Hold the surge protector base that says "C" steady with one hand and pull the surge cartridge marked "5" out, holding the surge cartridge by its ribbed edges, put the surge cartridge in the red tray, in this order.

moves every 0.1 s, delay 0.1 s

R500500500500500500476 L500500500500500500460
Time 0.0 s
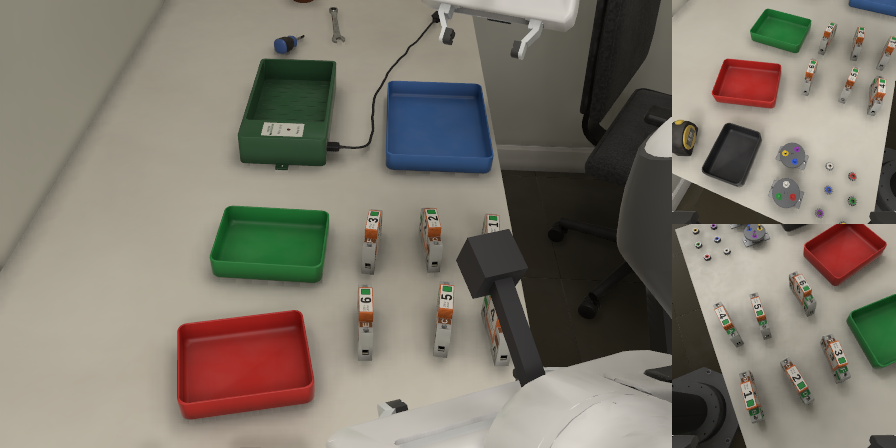C541 R547601456470573438411503546080e669517491 L521592318475561575595501531080e640521322

R500501498501498502500 L500501501500500500460
R501504494504494506500 L500502502500500500460
R502507489507489511500 L501503503501501500500
R502509485510485515500 L501505505502501500500
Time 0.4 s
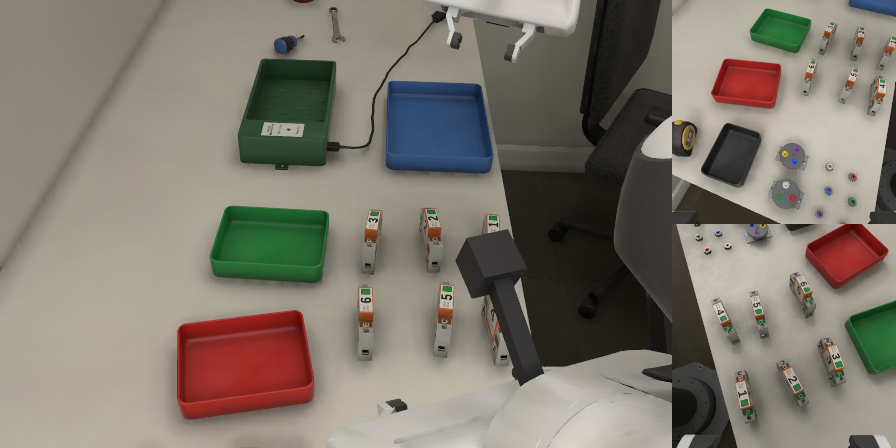C541 R547602454470573439408495539056e669517491 L521592319475561575595501531077e640521322

R502511482514480519500 L501507507502501500469
R503513481517476522500 L502508509502501501500
R503512481518474523500 L502510510503502501500
R503511481519473522500 L503512512504502501500
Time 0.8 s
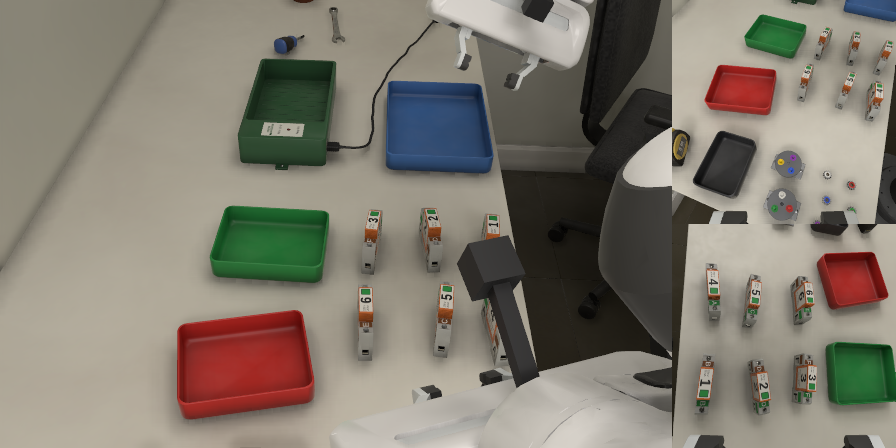C541 R548607447466576445408461503056e667517490 L522596322476558578596501529035e639520321

R502511482519473522500 L502513513506503501500
R502511483519473521500 L503513514506503501500
R502511484520473520500 L503515515506503501500
R502510484520473519500 L503514515507503501500
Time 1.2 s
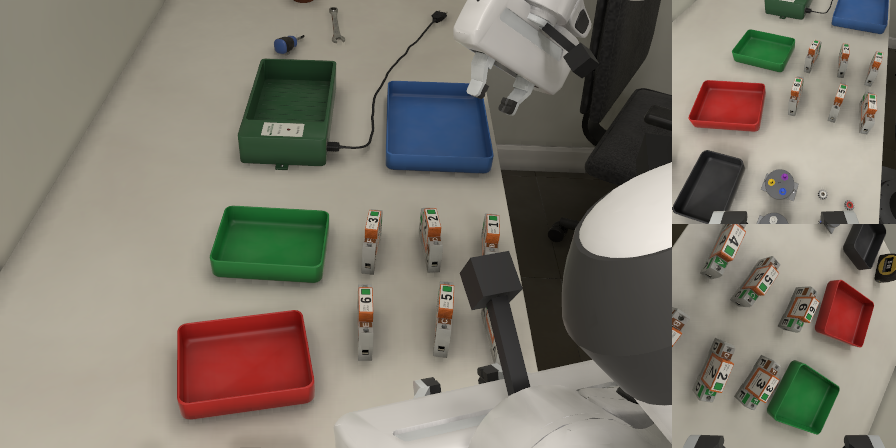C541 R549612439462579453435440453056e664517488 L523602328479551583597500525035e636519319

R502509485521472519500 L503514515507504501500
R502510485521472518500 L503515515507504501500
R503510485521472517500 L504515515508504501500
R502509486522472516500 L503514514508504502500
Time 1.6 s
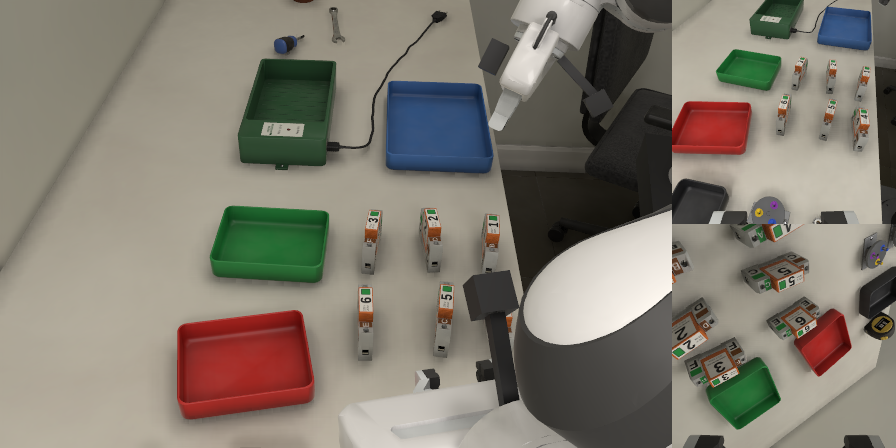C541 R550616432457582461482450415056e659517486 L525608335483542589598500519035e629518316

R501509486522472515500 L502514514508503502500
R502509486522472515500 L503514515507503501500
R502509487521473513500 L503514514506503501500
R501507488519475511500 L503512513506503501500
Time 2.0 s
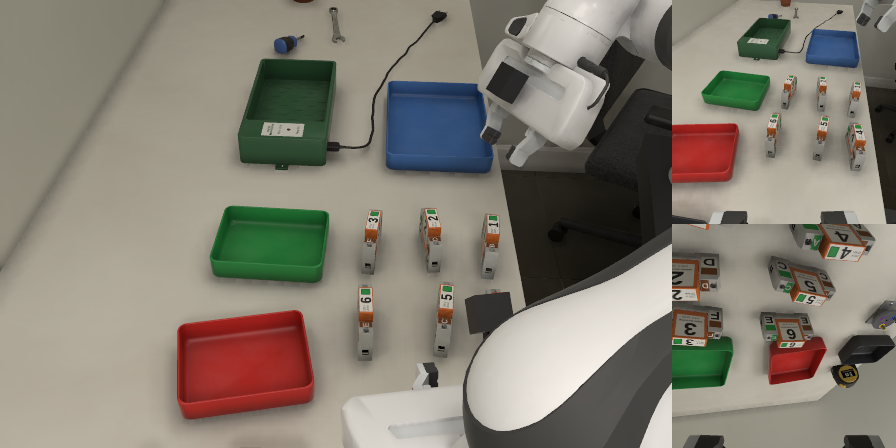C541 R551620426454583470531484406056e655518483 L526614341487531594599500514035e620517314

R500506489517477510500 L503511511506502501500
R501507488517478509500 L502510510505502501500
R501508488518478508500 L502510510504502501500
R500508490517479507500 L502508509504502500500
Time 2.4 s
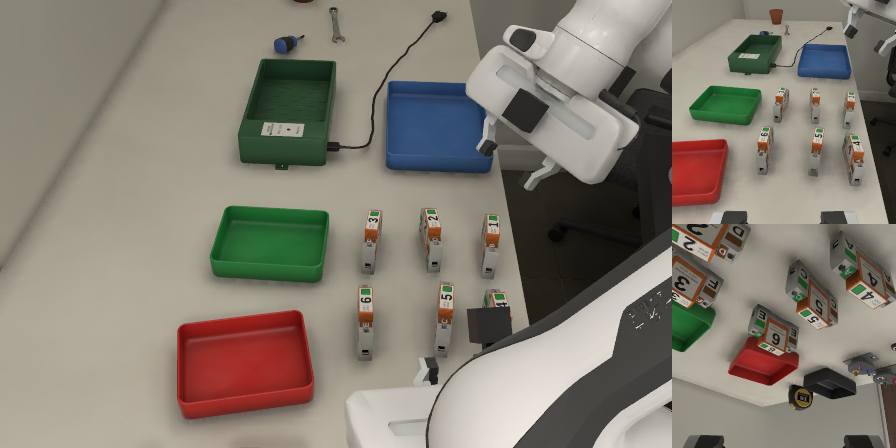C541 R551623421451584477563516424056e652518480 L527619346490523597599502510035e611517314

R500507492514481506500e489502498 L502507507503501500500
R500506493512484504500 L501505505502501500500
R500506492512485504500 L501505505502501500500
R499506492516481505500e473503525 L501506506502501501500
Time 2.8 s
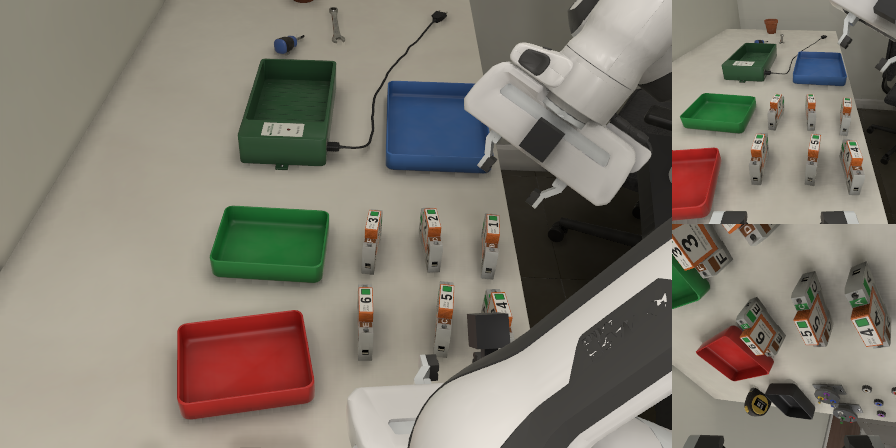C541 R552626417449584483579537451056e648519478 L528622349492519598600501508035e605518314

R499507490521475506500e470505526 L502508508503501501500
R500511486524471505500 L501507507503501500500
R499512486525470505500 L500507506502501500500
R501511486526470505500 L502505505
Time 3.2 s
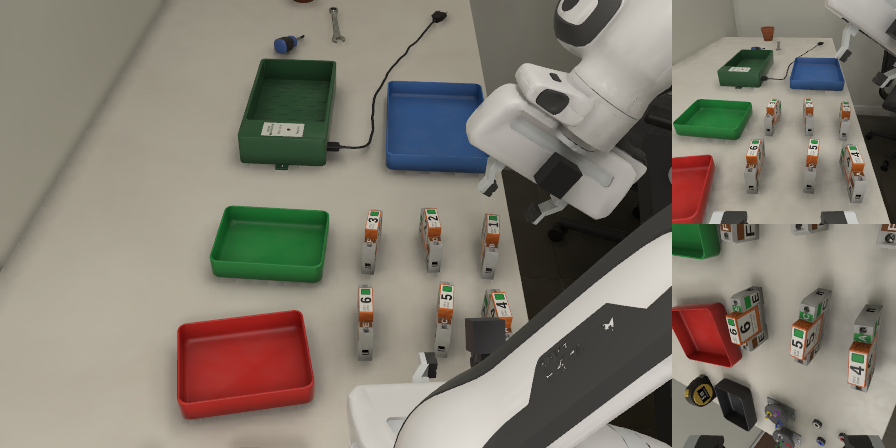C541 R552630412447584490585553499056e636521489 L528625353493515599600502507035e599519314

R501511485526471504500 L501504504501501500500
R500512486526471503500 L500503503
R499514486526471502500 L500502502501500500500
R497516488526471501500 L501501501
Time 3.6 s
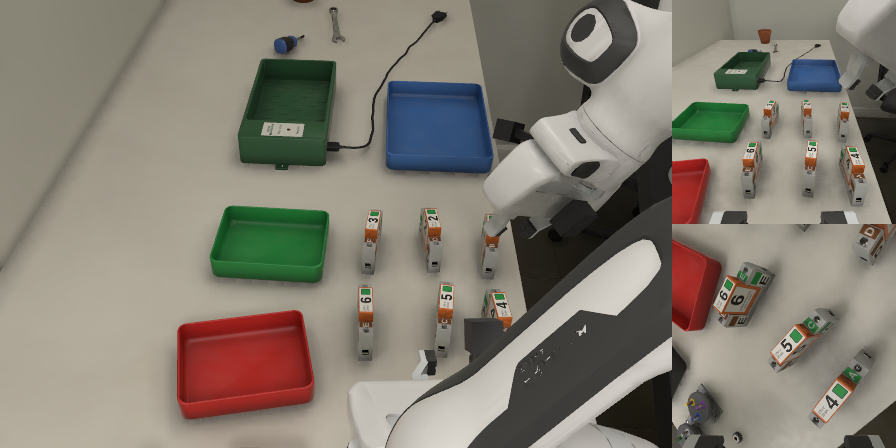C541 R551636406445583499568546558056e624526491 L528627354494514599600502506035e596519314

R494518491527472500500
R491518496525474500500
R489516500521477500500
R490513503516482499500e486512499
